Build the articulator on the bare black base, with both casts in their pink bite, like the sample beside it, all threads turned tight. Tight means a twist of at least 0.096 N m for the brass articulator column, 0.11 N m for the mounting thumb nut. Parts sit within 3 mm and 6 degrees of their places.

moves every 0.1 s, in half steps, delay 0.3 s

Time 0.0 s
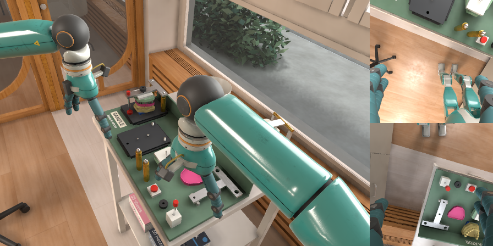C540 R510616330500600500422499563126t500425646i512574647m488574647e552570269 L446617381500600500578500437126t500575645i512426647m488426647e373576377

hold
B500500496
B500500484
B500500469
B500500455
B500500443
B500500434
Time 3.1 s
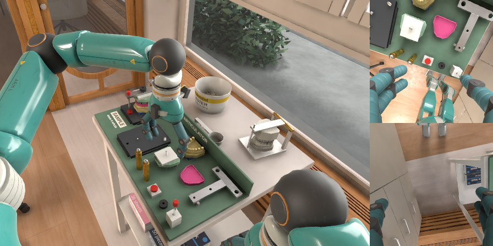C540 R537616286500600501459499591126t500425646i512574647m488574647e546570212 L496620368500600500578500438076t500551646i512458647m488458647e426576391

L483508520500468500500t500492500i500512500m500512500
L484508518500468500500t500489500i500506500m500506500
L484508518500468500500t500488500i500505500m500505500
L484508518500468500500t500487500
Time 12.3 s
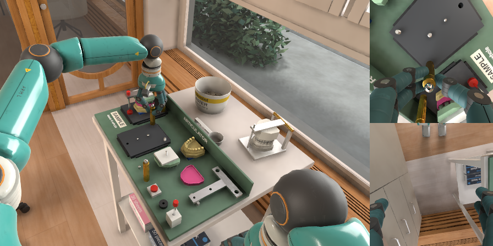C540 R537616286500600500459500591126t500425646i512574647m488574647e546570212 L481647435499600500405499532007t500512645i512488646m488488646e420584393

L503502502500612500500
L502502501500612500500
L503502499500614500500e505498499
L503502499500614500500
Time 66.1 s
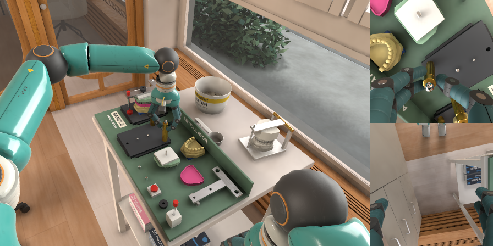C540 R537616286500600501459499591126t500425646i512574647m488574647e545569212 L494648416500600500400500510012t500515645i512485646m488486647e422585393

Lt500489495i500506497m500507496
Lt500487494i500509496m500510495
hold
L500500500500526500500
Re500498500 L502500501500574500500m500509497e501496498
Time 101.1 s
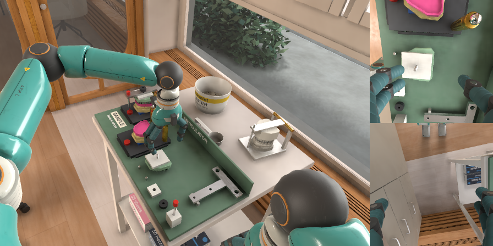C540 R537616286500600501459499591126t500425646i512574647m488574647e546570212 L496647392500600499584501554080t500549645i512452646m488452647e421583393

hold
hold
L492490498500502500500
L482480491
L472484485502502501500
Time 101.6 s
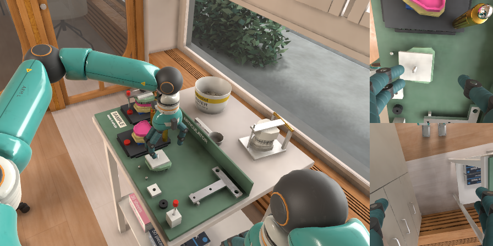C540 R537616286500600501459499591126t500425646i512574647m488574647e546570212 L497650392500600499584501554080t500549645i512452646m488452647e422584393

L466496482502504501500
L475512487
L488520493
L497516498
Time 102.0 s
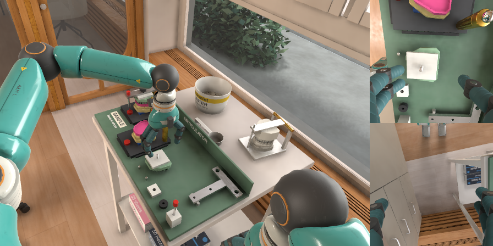C540 R537616286500600501459499591126t500425646i512574647m488574647e546570212 L493647390500600499585501552080t500549645i512452646m488452647e418583393

hold
hold
hold
L503516499
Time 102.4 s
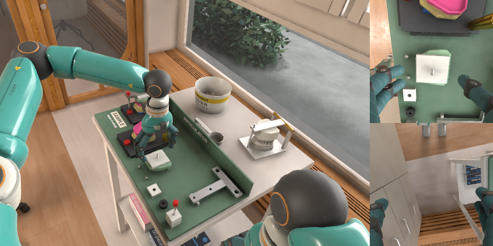C540 R537616286500600501459499591126t500425646i512574647m488574647e546570212 L490650388499600499586501551080t500549645i512452646m488452647e415582392

L503532499500502500500
L502542501
L500542500
L500534500
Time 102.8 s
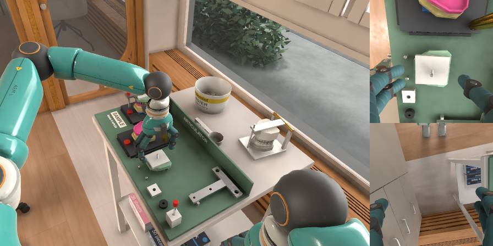C540 R537616286500600501459499591126t500425646i512574647m488574647e546570212 L490652388499600499586501551080t500549645i512452646m488452647e416583392

L500522500
L500510500
hold
hold
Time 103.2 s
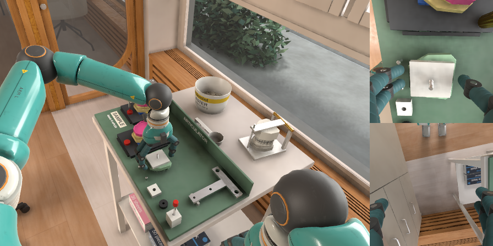C540 R537616286500600501459499591126t500425646i512574647m488574647e546570212 L490660388499600499586501551080t500549645i512452646m488452647e417585393

L500500500t500495500i500505500m500504500
Lt500494500m500505500
Li500505500m500505500
Li500505500m500505500
Lt500496500i500505500m500505500
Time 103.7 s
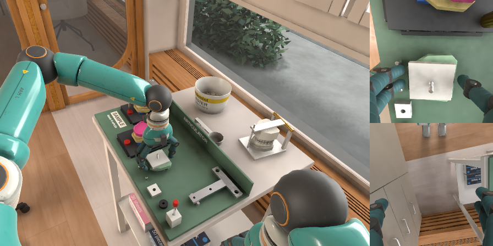C540 R537616286500600501459499591126t500425646i512574647m488574647e546570212 L490661388499600499586501551075t500547645i512454646m488454647e417586393

Lt500496500i500505500m500505500
Lt500499500i500501500m500505500
Lt500497500i500502500m500502500
Lt500491499i500506499m500506499
Lt500486498i500510499m500509499
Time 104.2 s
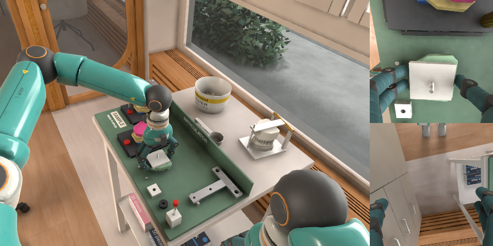C540 R537616286500600501459499591126t500425646i512574647m488574647e546570212 L490661388499600499586501551065t500542646i512460646m488460647e417586393

Lt500486498i500511499m500510499
Lt500485498i500512499m500511499
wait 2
L500480500
L499458502
L495434509500498500500
L488422521
L479426539
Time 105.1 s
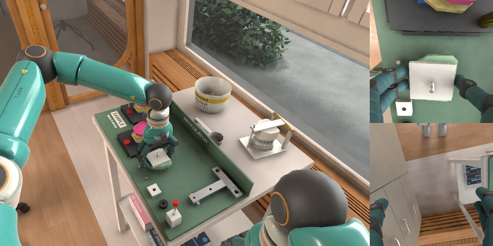C540 R537616286500600500459499591126t500425646i512574647m488574647e546570212 L490658389499600499586501551063t500541645i512461646m488461647e417585393

L471442555
L462460575500498500500
L457478586
L458496585
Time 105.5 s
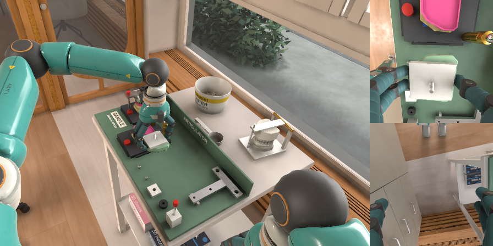C540 R537616286500600501459499591126t500425646i512574647m488574647e546570212 L487643395499600499586501551063t500541645i512461646m488461647e413581392

L463508573
L476520548
L489528522
L497520505
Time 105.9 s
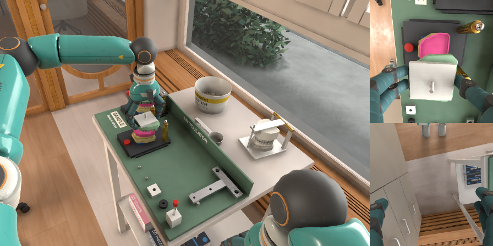C540 R537616286500600501459499591126t500425646i512574647m488574647e546570212 L478640412500600499585501552063t500541645i512461646m488461647e407580390

hold
L500500500
hold
hold
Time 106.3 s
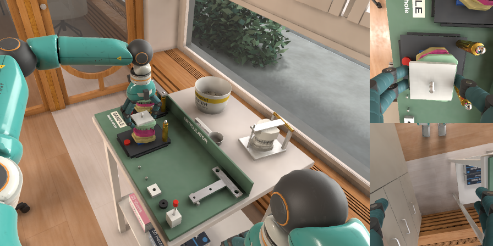C540 R537616286500600501459499591126t500425646i512574647m488574647e546570212 L475644417499600499585501552063t500541645i512461646m488461647e406580390

L500506500500498500500
L500512500
L500510500
hold
hold
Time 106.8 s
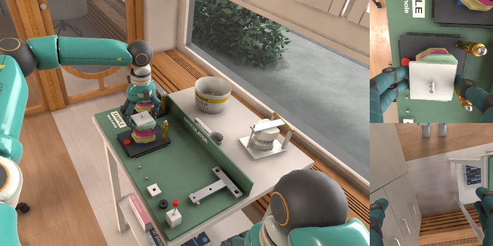C540 R537616286500600501459499591126t500425646i512574647m488574647e546570212 L475645417500600499585501553063t500541645i512461646m488461647e406580390

hold
L498502499
L498504499
L497506501
L500506500
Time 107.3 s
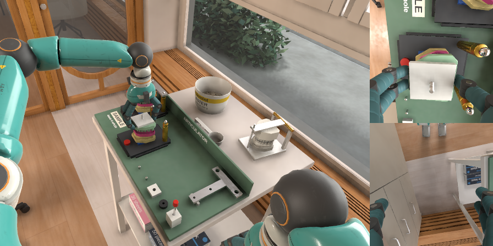C540 R537616286500600501459499591126t500425646i512574647m488574647e546570212 L475646417500600499585501553063t500541645i512461646m488461647e406581390

L500506500500492500500
L500504500500484500500
hold
L500500500500496500500
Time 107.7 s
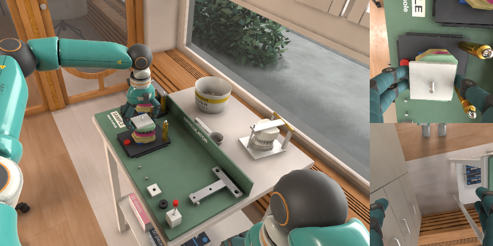C540 R537616286500600501459499591126t500425646i512574647m488574647e546570212 L475647417500600499585501553063t500541645i512461646m488461647e406581390

hold
hold
L500500500500498500500t500493500i500506500m500506500
Lt500501500i500501500m500501500
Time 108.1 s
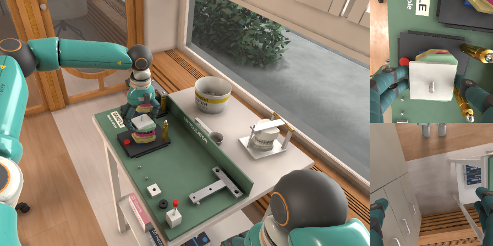C540 R537616286500600501459499591126t500425646i512574647m488574647e546570212 L475648417500600499581501559063t500541645i512461646m488461647e406581390

Lt500501500i500499500m500499500
L500498500500502500500t500502500i500497500m500497500
L500480500t500503500i500496500m500496500
L501460498500504500500t500499500i500505500m500505500
L512452488500516500500t500499500i500512500m500512500
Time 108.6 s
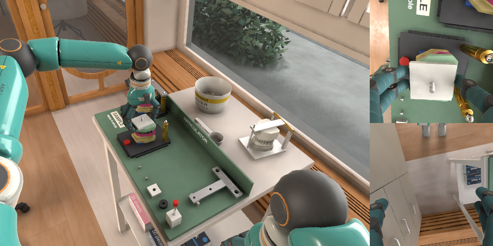C540 R537616286500600501459499591126t500425646i512574647m488574647e546570212 L475648417500600499580501560066t500543645i512460647m488460647e406581390

L528454477500530500500t500499500i500512500m500512500
L552466461500544500500i500507500m500507500e536498506
L570482446500552500500t500492499i500502499m500502499e551500508
L584496434500560500500t500497500i500503500m500503500
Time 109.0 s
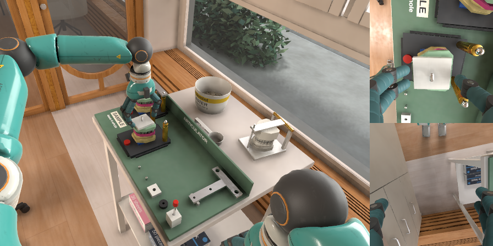C540 R537616286500600501459499591126t500425646i512574647m488574647e546570212 L476641416500600499584501555064t500543645i512463647m488463647e406580390

L591508426500564500500t500490500i500504500m500504500
L595514424500566500500t500498500i500501500m500501500
L594518426500566500500t500492499i500505499m500505499
L594522426500566500500t500495500i500502500m500502500
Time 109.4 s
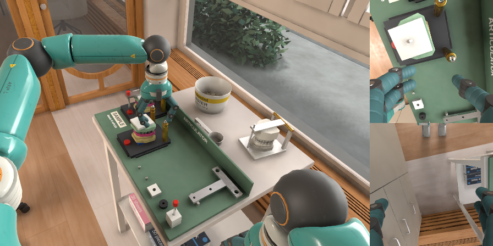C540 R537616286500600501459500591126t500425646i512574647m488574647e546570212 L490636405500600499598501520052t500539645i512470646m488470646e417581392

L594526426501566498500
L593530428499566497500t500496501e592518479
L589534430498564499500t500497500i500503500m500503500
L581540435500562500500t500492498i500507499m500507499
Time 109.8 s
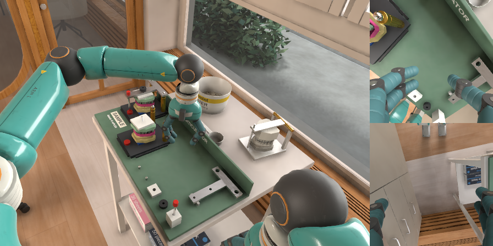C540 R537616286500600500459500591126t500425646i512574647m488574647e546570212 L511640389499600500595501470041t500532645i512474646m488474646e436585392

L568546445501556498500t500499500i500499500m500499500
L544546466501540498500
L521542485500524500500
L506526494498510499500
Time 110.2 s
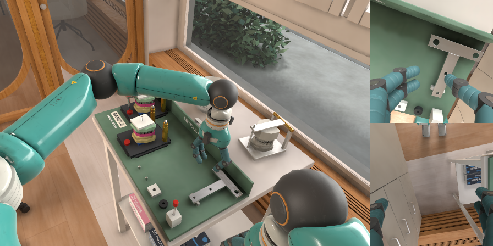C540 R537616286500600500459500591126t500425646i512574647m488574647e546570212 L530647374499600500570501429033t500527645i512476646m488476646e457590386

L501508498
L499498502501500498500
hold
L500500500
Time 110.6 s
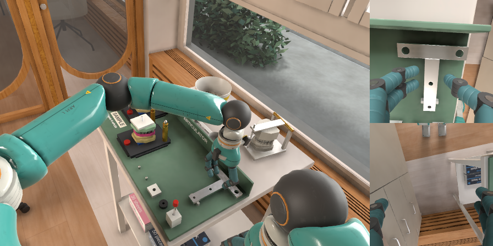C540 R537616286500600501459500591126t500425646i512574647m488574647e546570212 L536656369499600499554500416036t500527645i512474646m488474646e463595383

L500504500
L502520501
L502536501499500502500
L500536500
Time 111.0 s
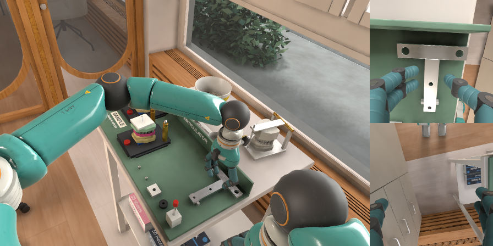C540 R537616286500600501459499591126t500425646i512574647m488574647e546570212 L536656369500600500553500415037t500527645i512474646m488474646e463595384

L500526500
L500514500
hold
hold
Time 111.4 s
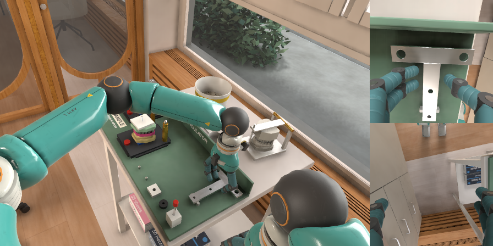C540 R537616286500600501459499591126t500425646i512574647m488574647e546570212 L537662369499600499553500415037t500527645i512474646m488474646e464598383

Lt500496500i500503500m500504500
Lt500495500i500504500
Lt500495500i500504500m500505500
Lt500495500i500504500m500505500
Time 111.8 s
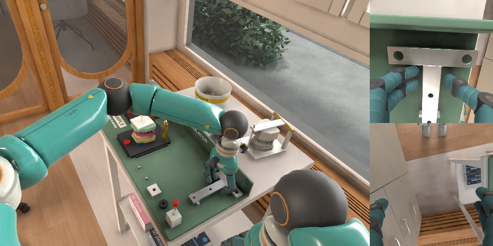C540 R537616286500600501459499591126t500425646i512574647m488574647e546570212 L537663369499600499553500416037t500527645i512474646m488474646e464599383

Lt500495500i500504500m500504500
Lt500495500i500504500m500505500
Lt500501500i500504500m500499500
Lt500496498i500502499m500503499
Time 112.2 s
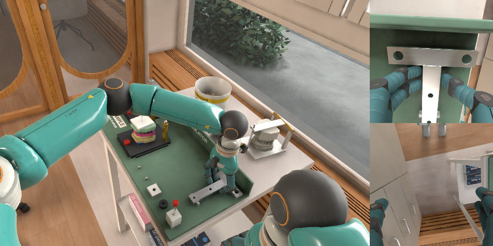C540 R537616286500600501459499591126t500425646i512574647m488574647e546570212 L537663369499600499553500416025t500521646i512478646m488479646e464599383

Lt500490496i500506498m500507497
Lt500483493i500510496m500512496
Li500511496m500512496
hold
hold
